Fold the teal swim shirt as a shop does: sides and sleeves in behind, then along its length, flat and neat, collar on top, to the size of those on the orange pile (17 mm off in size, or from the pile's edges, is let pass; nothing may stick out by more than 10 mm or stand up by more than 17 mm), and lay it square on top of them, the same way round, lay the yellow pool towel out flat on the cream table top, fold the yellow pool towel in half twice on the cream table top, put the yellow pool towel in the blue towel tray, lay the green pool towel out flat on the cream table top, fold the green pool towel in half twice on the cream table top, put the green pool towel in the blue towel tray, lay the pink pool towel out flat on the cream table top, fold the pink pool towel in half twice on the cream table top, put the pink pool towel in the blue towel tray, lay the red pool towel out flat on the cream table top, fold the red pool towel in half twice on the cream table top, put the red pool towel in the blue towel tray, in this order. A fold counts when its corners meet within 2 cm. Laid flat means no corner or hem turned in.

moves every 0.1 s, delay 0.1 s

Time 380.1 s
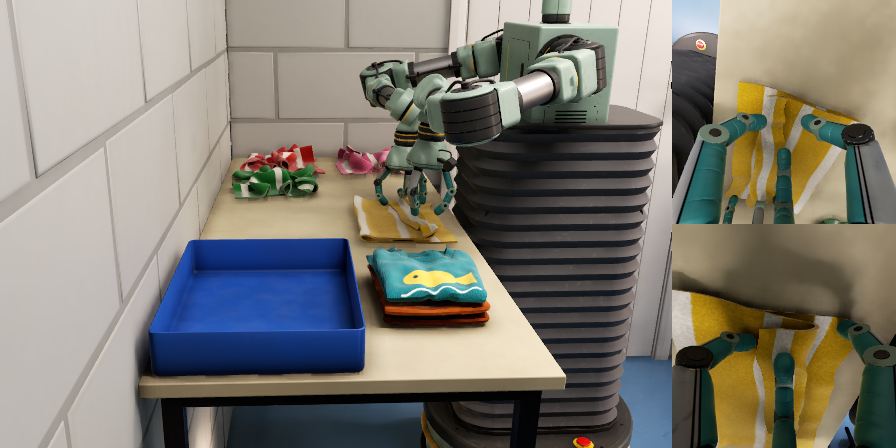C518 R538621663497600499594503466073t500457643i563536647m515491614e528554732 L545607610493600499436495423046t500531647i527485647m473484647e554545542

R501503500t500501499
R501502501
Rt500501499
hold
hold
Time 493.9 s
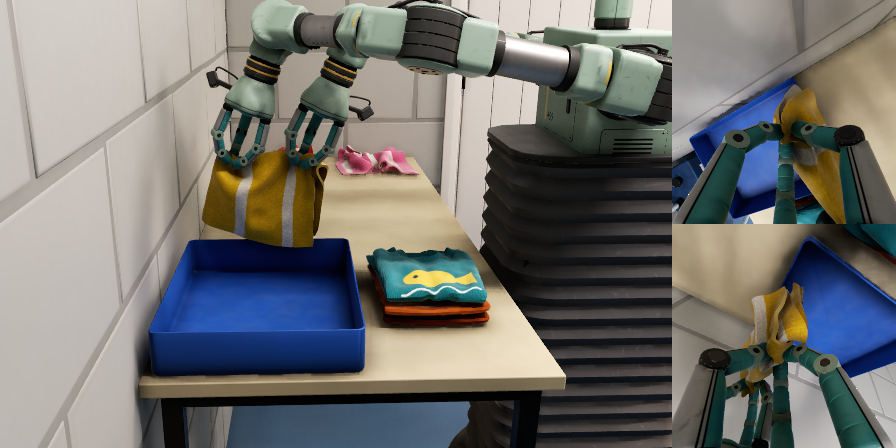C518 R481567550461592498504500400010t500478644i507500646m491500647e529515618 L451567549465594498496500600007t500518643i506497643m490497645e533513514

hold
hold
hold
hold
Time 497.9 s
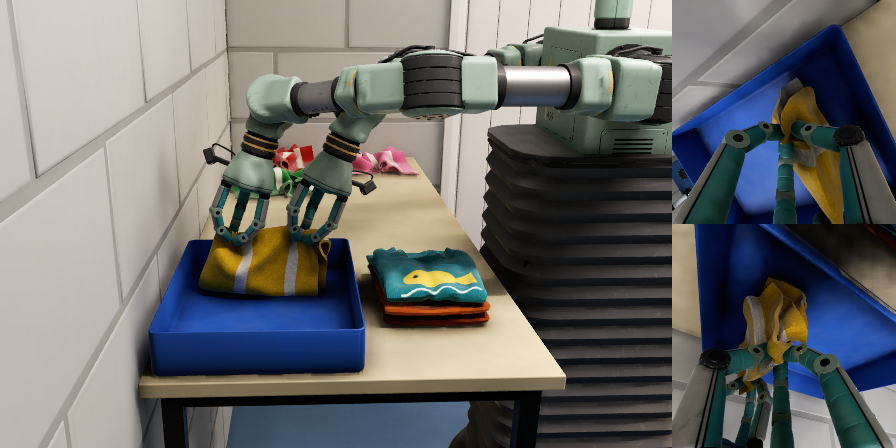C518 R483597532461591488506490401010t500478644i507500646m490501647e531537605 L452598531469594489494510599007t500518643i506497643m490497645e532528506

R502516488497499500500 L502516487497500501500
R502515488497500500500 L502515488497500501500
R502515489497500500500 L502514488
R502514489 L502513488497500500500
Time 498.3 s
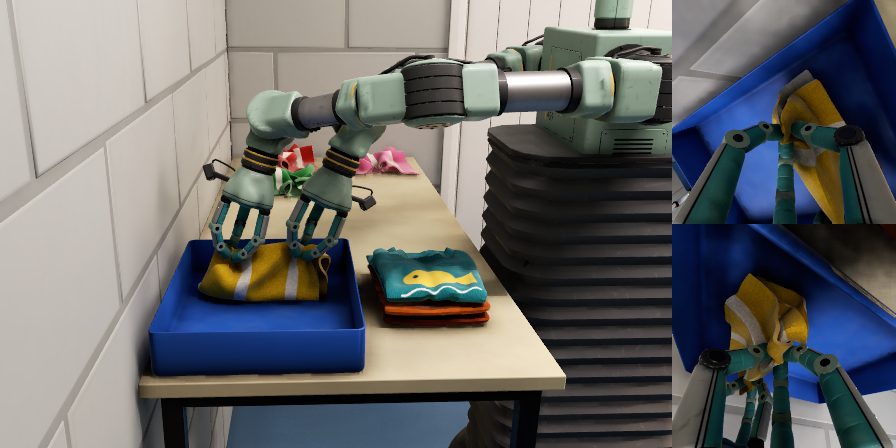C518 R483603527461591485507487401010t500478644i507500646m490501647e533542602 L452603527468594486494513599007t500518643i506497643m490497645e533531504

R502513490498500500500 L502512488
R502512490 L502511489498500501500
R503511491498500500500 L502511490498499501500
R502510492 L502510491
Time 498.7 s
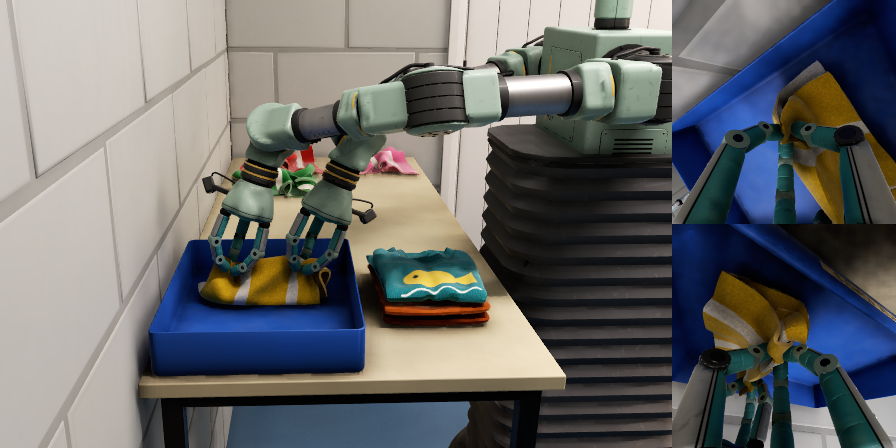C518 R483607524462591483507485401010t500478644i507501646m490501647e535546598 L452608523468593483494515599007t500517643i506497643m490497645e533534503

R502508493 L502508493
R502506494 L502506493
R502506496499500500500 L502505494499500500500
hold
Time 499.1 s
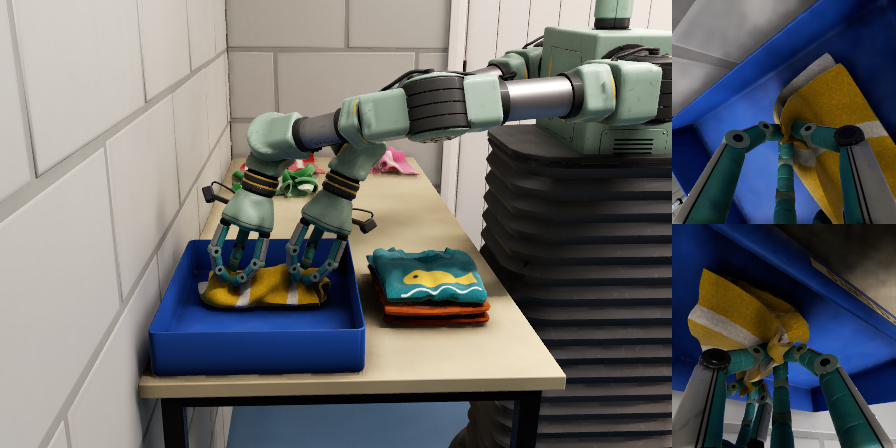C518 R483611521462591483507484402010t500478644i507501646m490501647e537548595 L452611520468593482493516598007t500517643i506497643m490497645e533536502

R502501499
hold
L502499501
hold
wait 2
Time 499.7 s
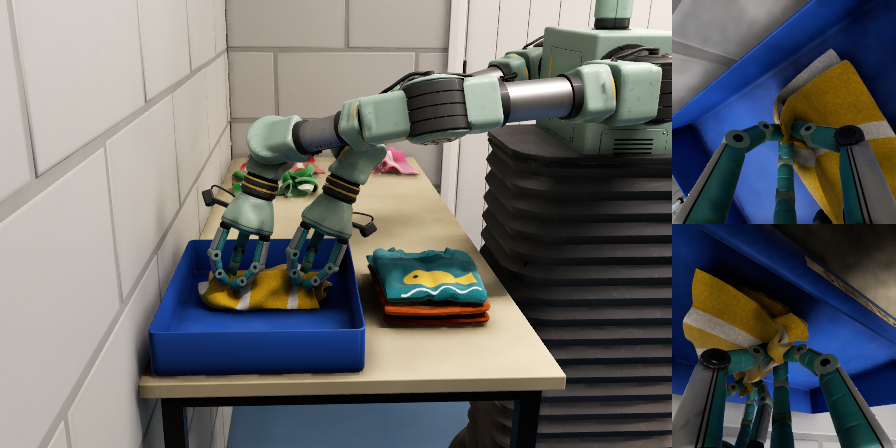C518 R483612520462591482507484402010t500478644i507501646m490501647e538549593 L452612519468593482493517598007t500517643i506497643m490497645e533537502

hold
R502497503
hold
hold
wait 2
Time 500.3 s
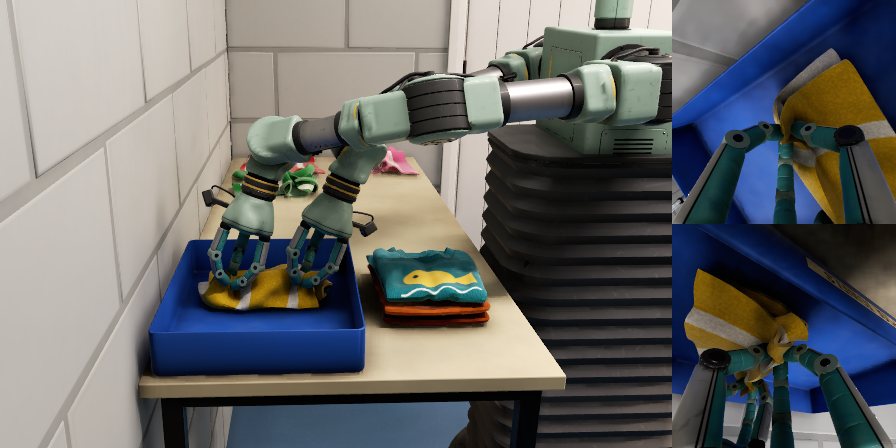C518 R483611520462591482507484402010t500478644i507501646m490501647e537549594 L452612519468593482493517598007t500517643i506497643m490497645e533537501

R502498499499500500500 L502499499499500501500
R502499497498500500500 L502499497498500501500
R503500495497499500500 L502500494497500501500
R503501493496499500500 L502501492497499500500
R503502492496499500500 L502502491496499500500
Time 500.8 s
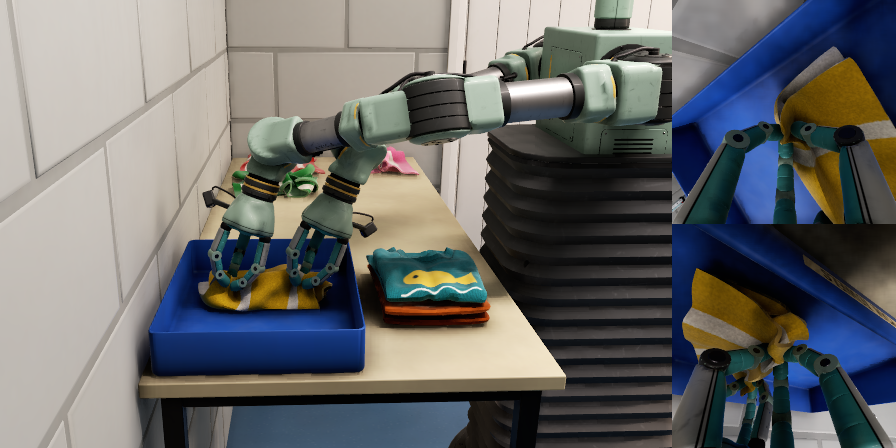C518 R483612519462591481508482402010t500478643i507501646m490501647e538549593 L453612518468593481493518598007t500517643i506497643m490497646e533537501

R503502491496500500500 L502502491496499500500
R503502492496500500500 L502502492496500500500
R502501494 L502501493497500500500
R502500496
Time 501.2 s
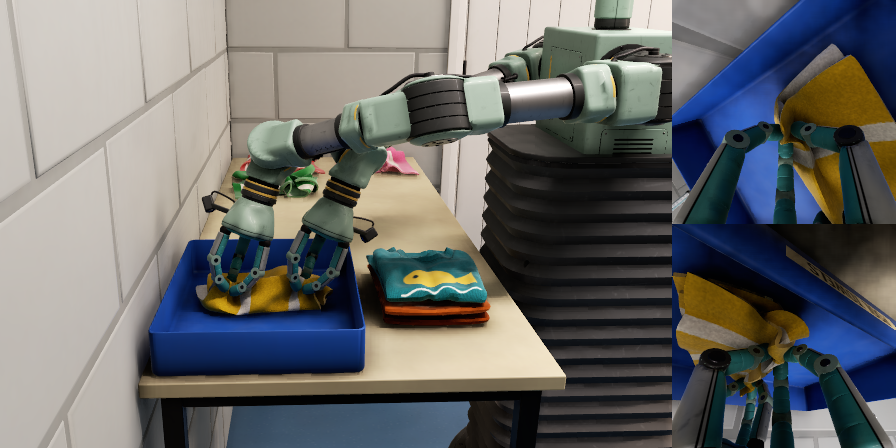C518 R484613516462590477508479403009t500479643i507501646m490501647e539551592 L453613515468592477492522597007t500517642i506497644m490497646e533537501

R502499499 L502499498
hold
hold
hold
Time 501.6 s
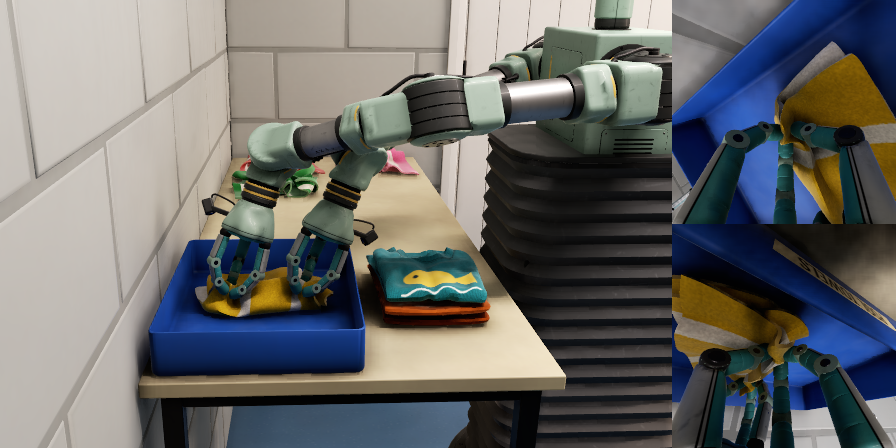C518 R484613515462589476508477403009t500479643i507501646m490501647e539551591 L453613513468592475492523597007t500517642i506497644m490497646e534537501

hold
Rt500524487i463482464m539482462 Lt500478487i470517471m536518466
Rt500514494i479491482m524491480 Lt500488495i484509486m522510483
R502498501t500499501i505506498m498506496 Lt500505502i507495500m497496498
Rt500491503i519514500m484514499 Lt500513504i520488503m484488501
Rt500490504i521514501m482513500 Lt500514504i522488503m482488501
Rt500490503i520512502m481512501 Lt500513503i519490503m483489502
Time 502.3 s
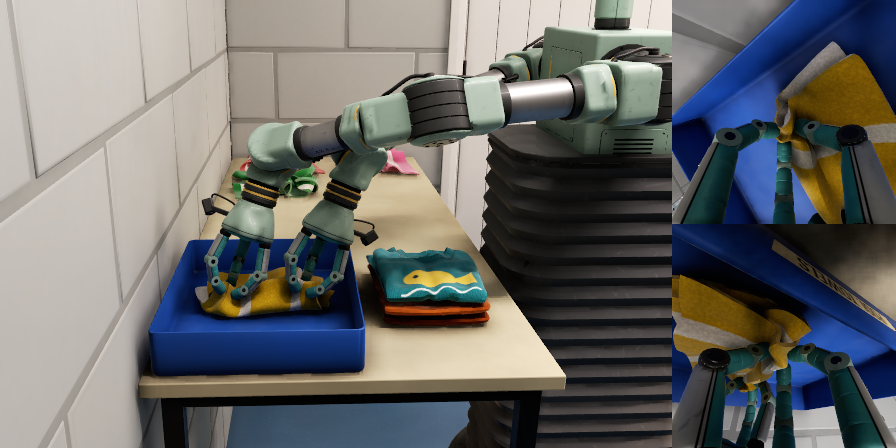C518 R484613515462589476508477403025t500474645i515509645m484509645e539551591 L453613513468592475492523597025t500524645i516490645m484491645e534537501

Rt500496501i508505501m492505501 Lt500509502i507496501m493496501
Ri501500500m499501500 L502499501i501500500
Rt500501500i500499500m500499500 Li498501500m501501500
R501498501t500508498i492495498m508495498 L502498500t500501500
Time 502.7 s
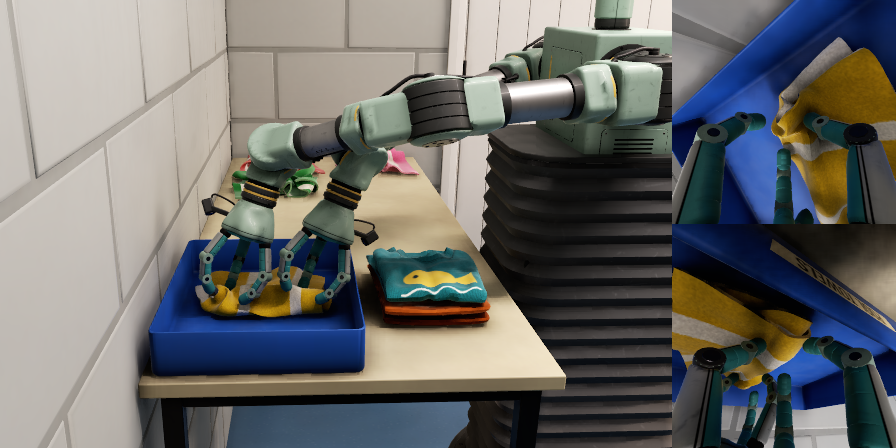C518 R484613515462589476508477403048t500469647i528516646m472517646e539551591 L453613513468592475492523597050t500534647i528484647m472484647e534537501

Rt500514495i485491494m515491494
R502497500499499500500t500514495i484491494m516491494 L502496499t500499500
R503495499t500508498i491495497m509495497 L501495499
R503493499t500501501i500500501m500500501 L501493498499500499500t500498500
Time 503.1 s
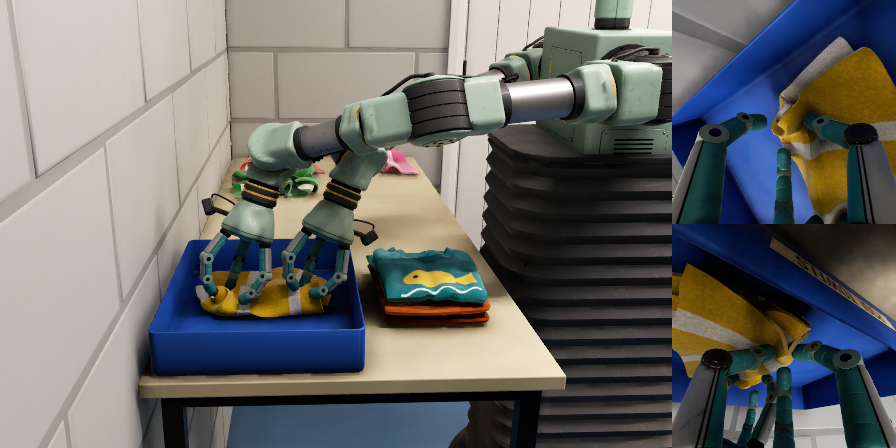C518 R484613515463589475509477403018t500482642i514508641m485508641e539551591 L453613513468592475492523597048t500534647i526485647m473484647e534537501

R504491500499500500500t500498502i504502503m496502503 L500491499t500498500
R504490500498500500500t500498502i504503503m495503503 L500490499498499500500t500497500
R503491501t500498502i503502503 L500491500t500498499
R503493501t500488502i510506503m490506503
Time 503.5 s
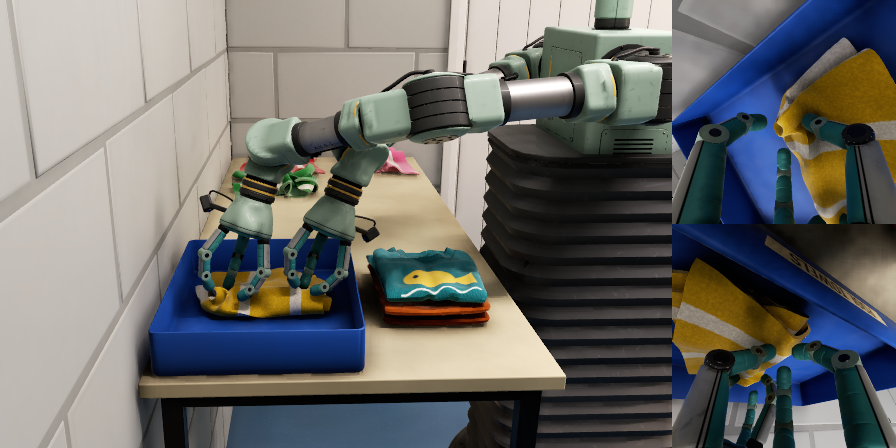C518 R484611514463589474509475403023t500481645i517510644m483510644e539550592 L452611512469591474492525597046t500531647i526485647m473484647e533536501

hold
Rt500491501
hold
hold
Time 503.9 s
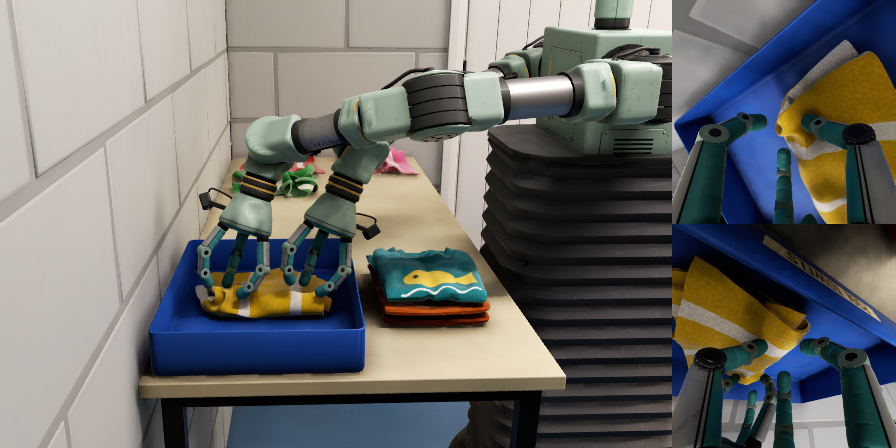C518 R485610514463589473509475404044t500470646i526515647m474515647e538550593 L452610512469591474491525596046t500531646i526485647m473484647e533535501

hold
hold
hold
L502497501
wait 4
R502494502501500501500 L503494502
R503489504 L503489503501501500500
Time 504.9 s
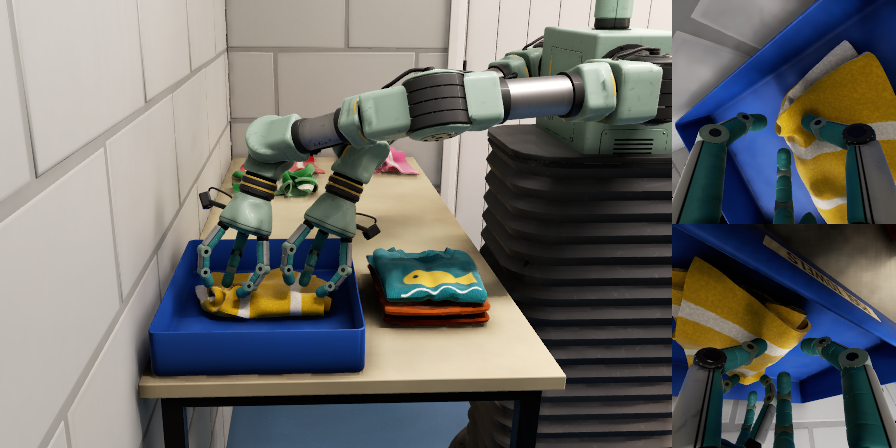C518 R485610514463589473509475404045t500470647i526515647m474515647e538550593 L452610512469591474492525596046t500531646i526485647m473484647e533535501

R504483505502500501500 L503483505502501500500
R505479508503501500500 L503480506503501500500
R506476509503501500500 L504477508503500500500
R508475511504501500500 L504475510504500500500
